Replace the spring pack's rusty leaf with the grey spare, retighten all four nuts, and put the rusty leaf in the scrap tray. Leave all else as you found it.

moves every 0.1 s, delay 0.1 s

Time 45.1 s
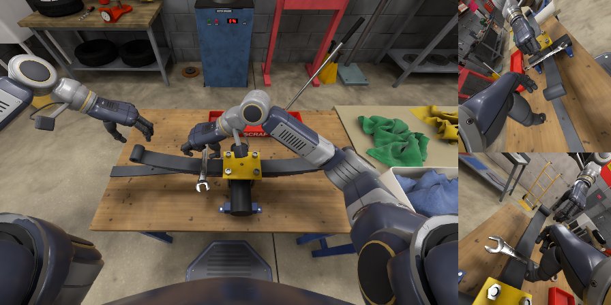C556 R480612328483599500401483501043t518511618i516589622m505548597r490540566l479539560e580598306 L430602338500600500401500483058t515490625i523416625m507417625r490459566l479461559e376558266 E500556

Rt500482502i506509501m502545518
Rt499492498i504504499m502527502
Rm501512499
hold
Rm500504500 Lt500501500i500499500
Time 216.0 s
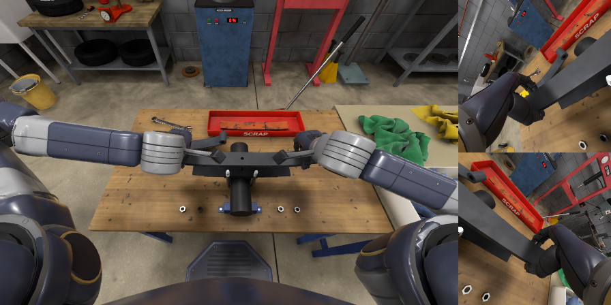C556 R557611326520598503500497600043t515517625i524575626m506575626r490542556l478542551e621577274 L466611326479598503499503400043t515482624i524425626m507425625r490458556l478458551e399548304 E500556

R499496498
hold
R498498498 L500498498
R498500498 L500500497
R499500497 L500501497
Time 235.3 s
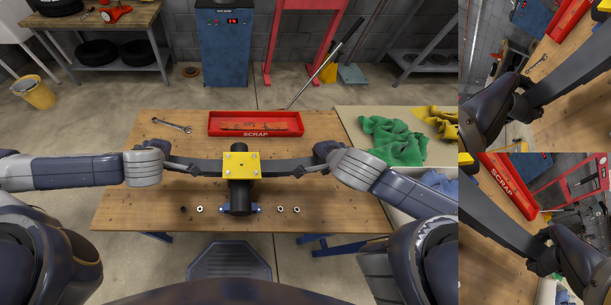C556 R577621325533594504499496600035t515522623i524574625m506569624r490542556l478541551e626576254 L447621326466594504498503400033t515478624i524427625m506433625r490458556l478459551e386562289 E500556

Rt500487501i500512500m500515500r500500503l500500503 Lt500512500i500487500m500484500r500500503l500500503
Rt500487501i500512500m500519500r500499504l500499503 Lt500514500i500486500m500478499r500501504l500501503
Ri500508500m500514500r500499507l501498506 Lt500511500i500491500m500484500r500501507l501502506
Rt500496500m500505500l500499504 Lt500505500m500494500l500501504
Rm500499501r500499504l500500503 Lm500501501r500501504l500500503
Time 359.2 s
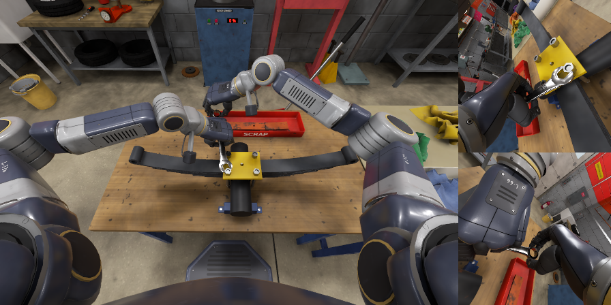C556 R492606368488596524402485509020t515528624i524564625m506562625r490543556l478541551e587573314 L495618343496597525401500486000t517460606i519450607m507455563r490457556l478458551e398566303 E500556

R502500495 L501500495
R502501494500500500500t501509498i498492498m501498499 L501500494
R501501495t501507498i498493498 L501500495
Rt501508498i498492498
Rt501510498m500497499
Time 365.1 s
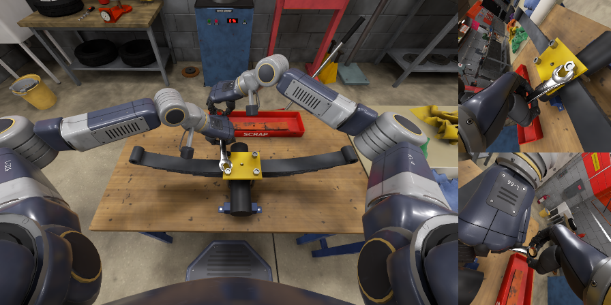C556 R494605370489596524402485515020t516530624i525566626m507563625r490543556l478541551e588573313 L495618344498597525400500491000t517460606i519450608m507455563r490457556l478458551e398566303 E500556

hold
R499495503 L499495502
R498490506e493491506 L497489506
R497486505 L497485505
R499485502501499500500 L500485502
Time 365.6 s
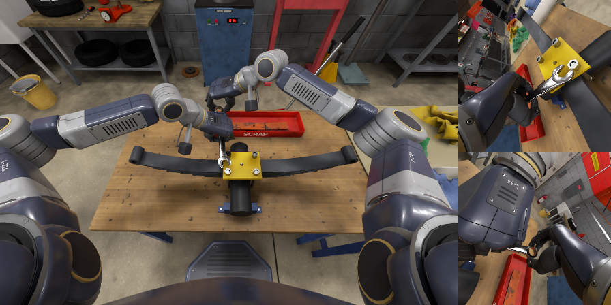C556 R493601372489596524402485515020t516530624i525566626m507563625r490543556l478541551e587570315 L494614346498597525400500491000t517460606i519450608m507455563r490457556l478458551e398565303 E500556

R504490498501496500500 L508491499500496500500e506490507
R510497496500492500500 L517497496500492500500
R515501494500488500500 L525500495500488500500
R517502493500486500500 L529501495500486500500
R515501493500488500500 L526501495501488500500
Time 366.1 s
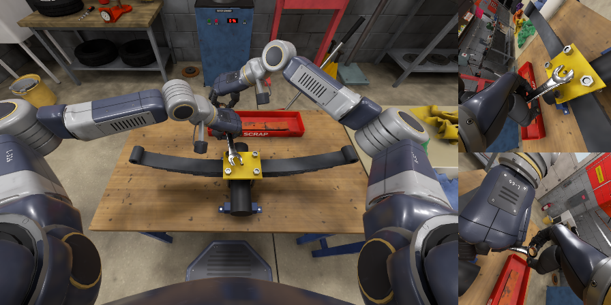C556 R497599370485596523401485500020t516530624i525566626m507563625r490543556l478541551e588571314 L502612345494597524403500478000t517460606i519450608m507455563r490457556l478458551e403560308 E500556

R511501494500491500500 L520500495501490500500
R505500495500495500500 L511499497500494500500
R501499498500498500500 L503499498
hold
hold
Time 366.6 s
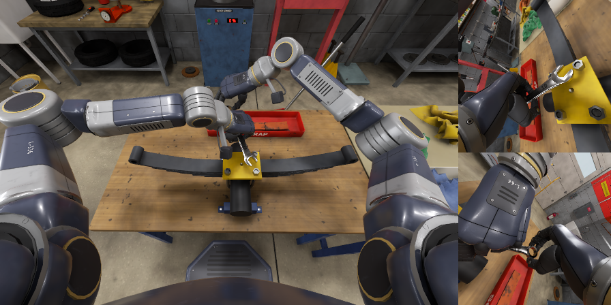C556 R501600369482596521402485489020t516530624i525566626m507563625r490543556l478541551e589573313 L509612344491597524406500466000t517460606i519450608m507455563r490457556l478458551e411559314 E500556

hold
hold
R500506498e501500499 L500506498
R500511497 L500512497501500501500
R501512495 L501512495
R502509493501500501500 L502509494
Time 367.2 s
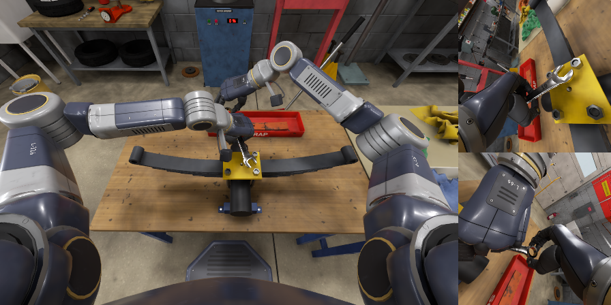C556 R501603368483596521402485489020t516530624i525566626m507563625r490543556l478541551e590575312 L509616344490596525406499466000t517460606i519450608m507455563r490457556l478458551e412562314 E500556

R503505493 L503504493e501502501
R504502494500500500500 L503501493e504498502
R503500496 L504500496
R505500499 L504500499
R510500502500504500500 L506499501500504500500
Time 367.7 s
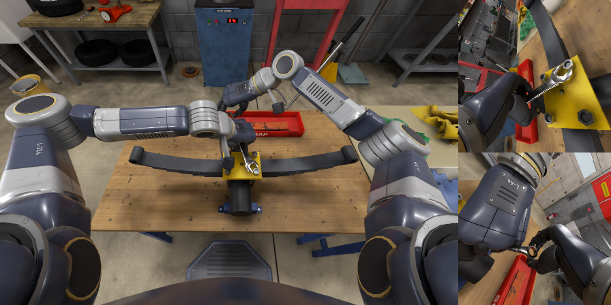C556 R503605366482596522402484489020t515530624i525566626m507563625r490543556l478541551e592577310 L511618341490596525406499466000t517460606i519450608m507455563r490457556l478458551e413562315 E500556

R515499503500508500500 L508499501500508500500
R516499502500509500500 L509499501500509500500
R516499501500509500500 L509499500500509500500
R516500500500508500500t502510498e512499491 L508499499500509500500
R515500498500508500500t502511497i498492498e511498492 L507499498500508499500
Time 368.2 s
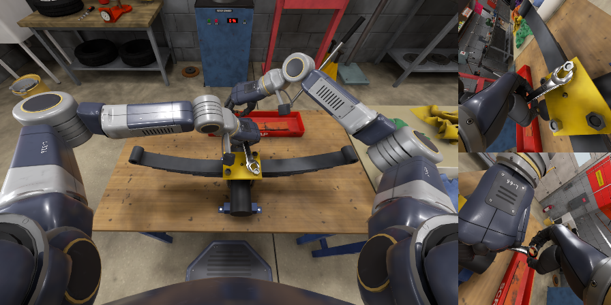C556 R511605368485596524401484503020t515530624i525566626m507563626r490543556l478541551e599577305 L515618342494596526402499480000t517460606i519450608m507455563r490457556l478458551e416562316 E500556

R510500496500506499500t502512496e508499494 L505499497500506499500
R505500494500503499500m500497499e504500497 L502499496
R502500492t503511497i499491498e502500498 L501499494501501500500
R501501490 L501500493
R500501490499499500500 L501500494
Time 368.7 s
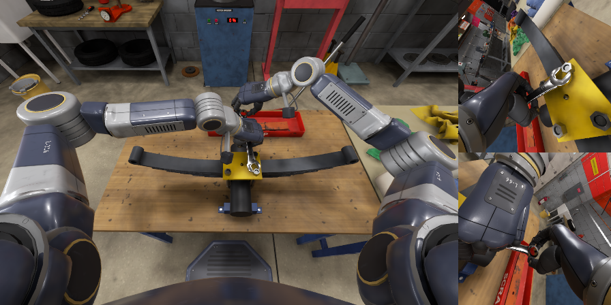C557 R515605368487596526402484511020t514532623i524567626m506565626r490543556l478541551e602577302 L517619341496596526401500487000t517460606i519450608m507455563r490457556l478458551e416562316 E500556

R499501491
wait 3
Rt506510497m500494498 L500498497
hold
L500498497
hold
L500498497
hold
hold
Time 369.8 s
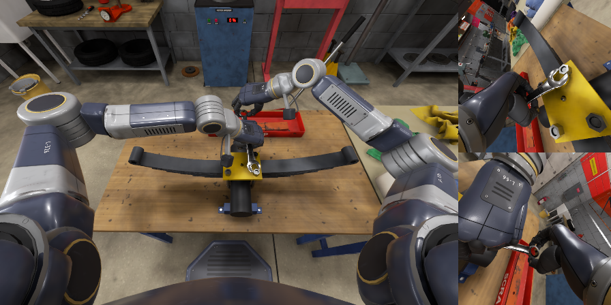C557 R515605367487596526402484512020t513532623i524568626m505567626r490543556l478541551e602577301 L517619340496596526401500488000t517460606i519450608m507455563r490457556l478458551e416562315 E500556

R498501495 L500498500
R500500497499500499500 L500497502500501500500
R508500498499505500500 L504497502500506500500
R518500498499510500500 L509498502500511500500e506500503
R523501498499512500500t506509498m501494499 L511498501500513500500e509501504
R523501497500513499500 L512498500500514500500e510504504
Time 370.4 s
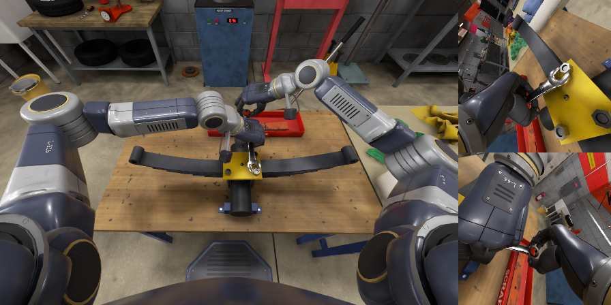C556 R521605369490596526404484522020t514532623i525567626m505566626r490543556l478541551e606577298 L520619342499597526400499499000t517460606i519450608m507455563r490457556l478458551e419563317 E500556

R522500495500513499500 L512498499500514500500
R522500493500513500500 L511498498500513500500
R521500492499514500500e514497484 L510498497500513500500
R521500491499514500500e513495485 L510498497500514500500
R521500490499513500500t505511497 L510498496500514500500
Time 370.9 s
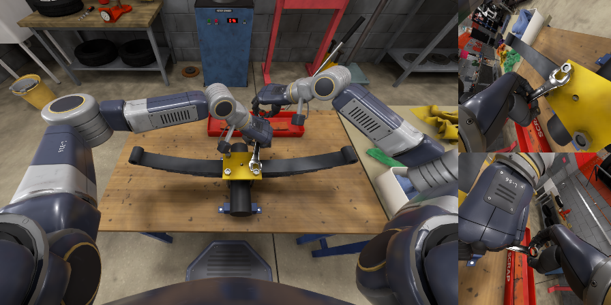C556 R534605368497596528413484546020t515531624i525567626m506565627r490543556l478541551e614576289 L526618342506597525403499525000t517460606i519450608m507455563r490457556l478458551e425566319 E500556

R519500490499512500500 L509498496501512500500
R510499495500508500500 L505497500501507500500
R501497502 L501495504500503500500
R498493507 L499492508
R499490509 L499489510e504493502
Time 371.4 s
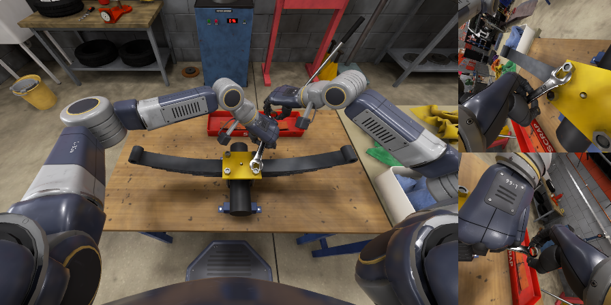C556 R541604367501596528421484559020t516531624i525567626m506565627r490543556l478541551e616575287 L530617343509596525408499540000t517460606i519450608m507455563r490457556l478458551e429568321 E500556

R500487506 L500487506e503491502
R500485502500500499500 L500485501e501494501
R499489499 L499489499e502497501
R499495499 Le500499500
L499499499
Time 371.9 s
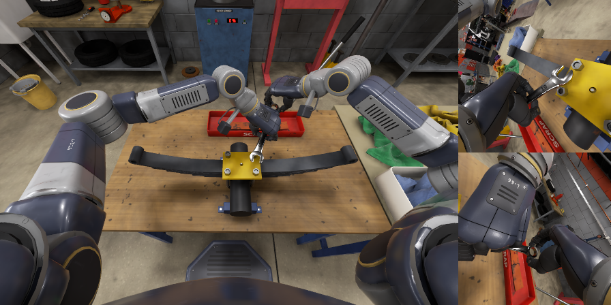C556 R541599369502596528420484558020t516531624i525567626m506565627r490543556l478541551e615572289 L530611346509596525408499539000t517460606i519450608m507455563r490457556l478458551e430565321 E500556

Rt503511497m500497499
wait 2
R499499499
hold
R498499499 L498499499
L498499500
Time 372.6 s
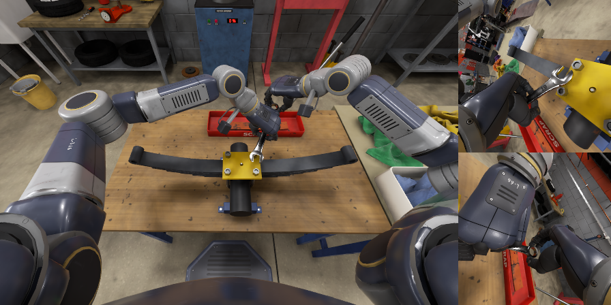C556 R541599370502596528420484558020t516531624i525567626m506565627r490543556l478541551e615572289 L530612346509596525408499539000t517460606i519450608m507455563r490457556l478458551e430565321 E500556

R498499499
Rt502511497
hold
R499499499
R494499499500497500500t502509498i498492498 L497499498500497499500
R485499499500492500500t501507498i498493498 L492499496500491499500
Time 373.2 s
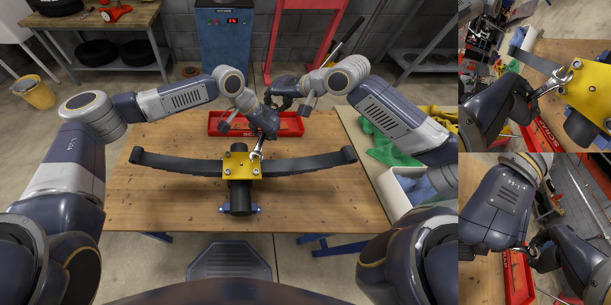C556 R540599370502596528420484558020t516531624i525567626m506565627r490543556l478541551e615572289 L530612346509596525408499539000t517460606i519450608m507455563r490457556l478458551e429565321 E500556

R477499498500488500500t501508497 L488500494500487500500e484492496
R474500498501486500500t502510497i499492498 L486499494500486500500e484488496
R473500497501485500500t502512496m500496498 L485499494501485500500
R471499496500484500500e485500518 L485500493501484500500
R470499496500483500500t501508498i498493499m500498499e483499519 L486499493500483500500
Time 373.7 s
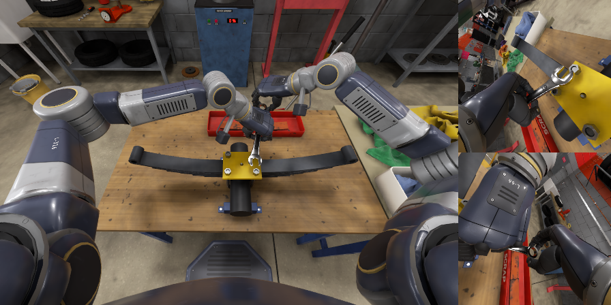C556 R528599369494596528408484536020t516530624i525566626m506564626r490543556l478541551e609573297 L523612344503596527401499514000t517460606i519450608m507455563r490457556l478458551e420559318 E500556

R470500495500483500500e482502518 L486499493500483500500
R470500494501483500500t502510498i498492498m500497499e480503518 L485500494500483500500
R470500493501483500500t502512497m500496499e479502518 L485500494500483500500
R470500492500483500500e479501517 L485500493500483500500
R471499491500483500500t502511497i499493498m500497499 L485500493500482500500
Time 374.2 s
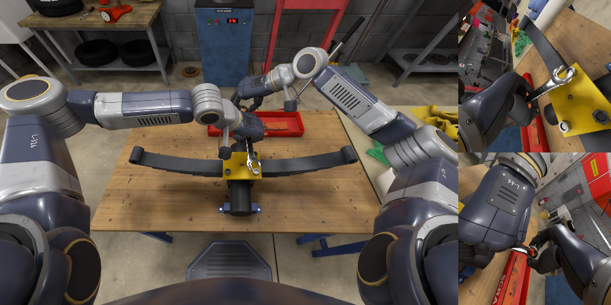C556 R511599366486596525401484504020t516530624i524566626m506564626r490543556l478541551e598573307 L515612341495596527402500482000t517460606i519450608m507455563r490457556l478458551e414553316 E500556

R471499490501483500500t502512497i499492498 L486500494500482500500
R471500489501483500500 L486500494500483500500
R471500488500483500500 L486500494500483500500
R472500488500483500500 L486499494500483500500e500499500
R473500487500484500500t501509497i499493498 L486499495501483500500e500498500
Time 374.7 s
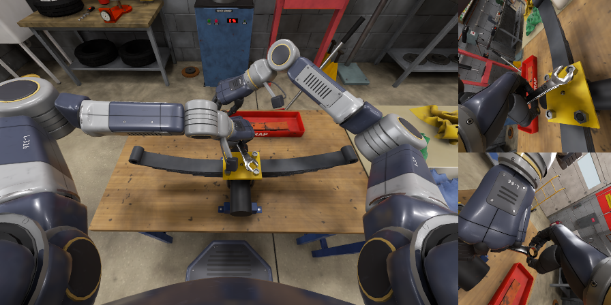C556 R494600361479596519405485471020t516530624i524566626m506564626r490543556l478541551e585573315 L507613338486596524413500451000t517460606i519450608m507455563r490457556l478458551e412554315 E500556

R475500487500485500500t501511497e476496512 L487500495501484500500e501500501
R478500488500486500500t501510497e477496510 L488500495500485500500e501502501
R480498489501487500500t501508498 L489498496500487500500
R485500490501490500500 L492500496500491500500
R493499494 L496499497500495500500
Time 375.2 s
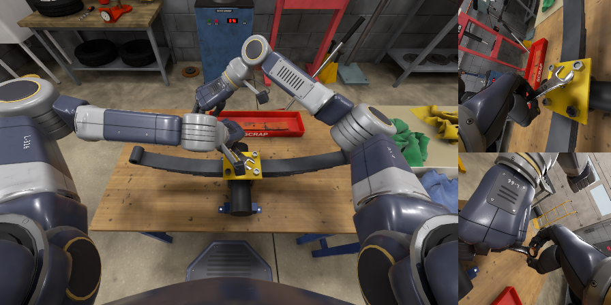C556 R482599354474596513417485446020t516530624i525566626m506564626r490543556l478541551e573572320 L500613336481596520430501429000t517460606i519450608m507455563r490457556l478458551e413554315 E500556

R499499498500499500500
L502499499500500501500
hold
hold
hold
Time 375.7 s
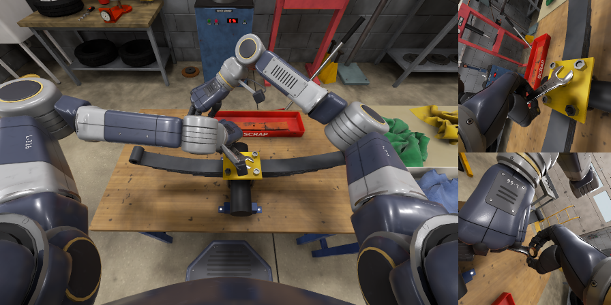C556 R481599354474596513418485445020t516530624i525566626m506564626r490543556l478541551e572572320 L499613336480596519432500427000t517460606i519450608m507455563r490457556l478458551e413554315 E500556

hold
hold
R501500498
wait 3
R501506497 L501506497
R502512496 L502512496
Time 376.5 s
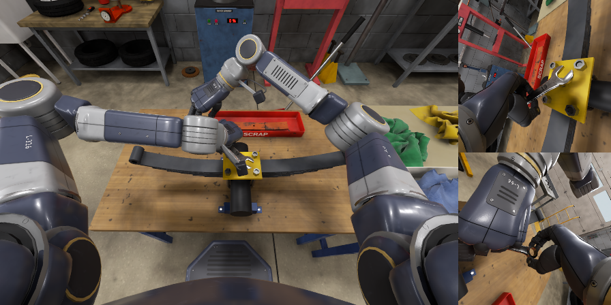C556 R481600354474596513418485445020t516530624i525566626m506564626r490543556l478541551e573573320 L499613336480596519432500427000t517460606i519450608m507455563r490457556l478458551e414555315 E500556

R504512495 L503512495
R505509495 L504509495
R505505495 L506505495
R505501496 L506502496
R505500498 L505500498
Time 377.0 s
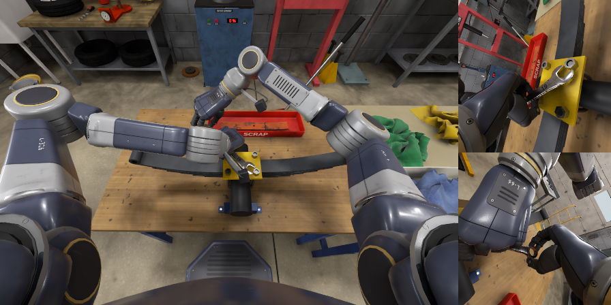C556 R483605352474596513418485445020t516530624i525566626m506564626r490543556l478541551e576576318 L501618334480596519432500427000t517460606i519450608m507455563r490457556l478458551e416558317 E500556

R505500501500501500500 L504499501501501500500
R508500506500504500500 L505499503500504500500e499497500
R512500509500507500500t502510498 L507499505500508500500e498496499
R514500509500509500500t502511497 L508499504500509500500e497496499
R514499508500509500500t502512496e513499496 L507498504500509500500e497497499
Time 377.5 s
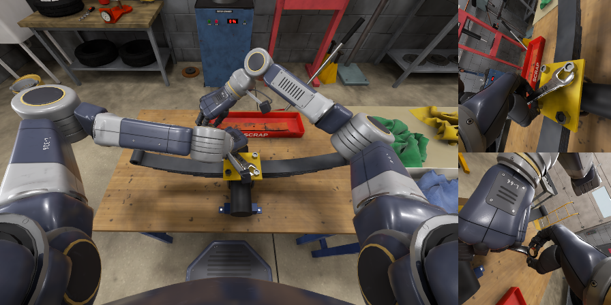C556 R487606355475596515414485451020t515530624i525566626m506564626r490543556l478541551e580577316 L504619336481596521426500432000t517460606i519450608m507455563r490457556l478458551e417557317 E500556

R515499507500509500500t502512496i498492498m500496498 L508498503501509500500e497498499
R514500505500509500500 L508499502501508499500e497500499
R509500502500506500500t501511497m500496499 L505500500500506500500e499498500
R504499499501503500500t501507498i499493498m500497499 L502500498
R503500497 L502500495500501500500
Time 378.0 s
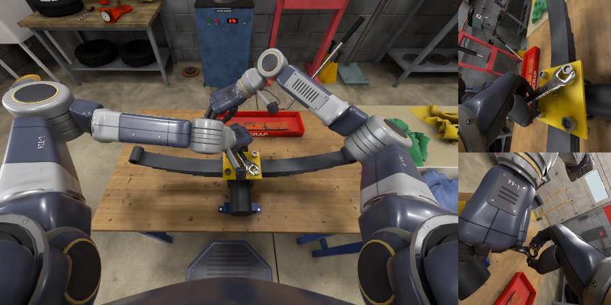C556 R493605359477596518408485464020t515531624i524566626m506564626r490543556l478541551e585577314 L507619337484596524418501443000t517460606i519450608m507455563r490457556l478458551e416556317 E500556

R503500495 L503500494500501500500
R503500496i499494499
hold
hold
R499499499
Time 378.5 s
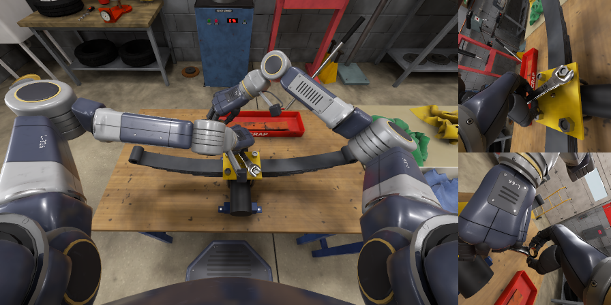C556 R495606357477596519408485465021t515530624i524566626m506564626r490543556l478541551e587577313 L508619336485596524417500444000t517460606i519450608m507455563r490457556l478458551e417556317 E500556

hold
hold
R502500497 L502499497
R505500497500502500500 L505500496500501500500
R513500503500508500500 L508500499500508500500
